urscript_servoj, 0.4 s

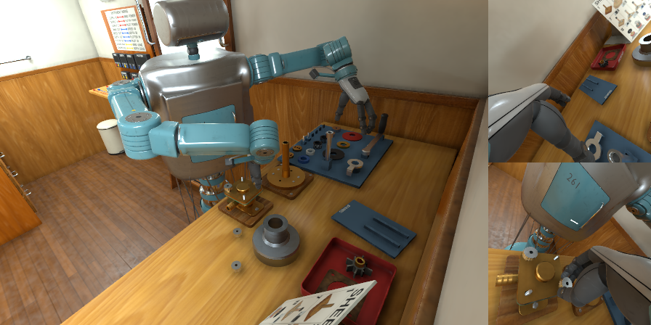R joints 97 4 -95 70 -53 87 85, 413 33 940, 0 0 -100, -93 36 0, 16, tips 15 30 124, 24 60 125, 7 61 125. L joints 121 86 -98 128 75 -73 45, 445 356 1052, 0 0 -100, -100 0 0, 96, tips 15 12 123, 24 -106 124, 6 -106 125. Torso joints 278. Base. Camera 959 -231 1397, -78 33 -54, 44 89 -9
servoj([1.6874, 0.0645, -1.6612, 1.2158, -0.9284, 1.5198, 1.4763]) # right
rq_move(213) # right
set_thumb([0.015, 0.030, 0.124]) # right
set_index([0.024, 0.060, 0.125]) # right
set_middle([0.007, 0.061, 0.125]) # right
servoj([2.1130, 1.4980, -1.7075, 2.2375, 1.3124, -1.2758, 0.7767]) # left
rq_move(0) # left
set_thumb([0.015, 0.012, 0.123]) # left
set_index([0.024, -0.106, 0.124]) # left
set_middle([0.006, -0.106, 0.125]) # left
set_torso([0.278])
set_base([0.000, 0.000, 0.0000])

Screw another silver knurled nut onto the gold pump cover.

servoj([1.6862, 0.0936, -1.6591, 1.2549, -0.9273, 1.4700, 1.5349]) # right
rq_move(253) # right
set_thumb([0.017, 0.045, 0.120]) # right
set_index([0.023, 0.053, 0.123]) # right
set_middle([0.006, 0.055, 0.122]) # right
servoj([2.1132, 1.4996, -1.7076, 2.2383, 1.3123, -1.2761, 0.7759]) # left
set_index([0.024, -0.105, 0.124]) # left
set_base([0.000, 0.000, 0.0002])
